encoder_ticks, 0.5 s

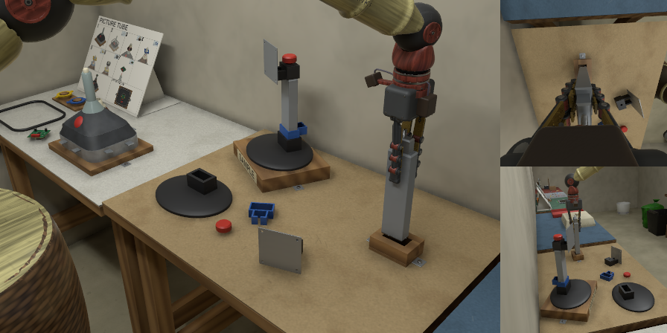R joints 31 57 12 51 0 61 70, 721 -408 197, 0 0 -100, -98 18 0, 25. Torso joints 305. Camera -184 -715 717, 70 52 -48, 58 -81 -3
2396,2693,2179,2623,2047,2738,2843,25,305

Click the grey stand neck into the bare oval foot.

2320,2557,2237,2764,2050,2680,2917,12,305
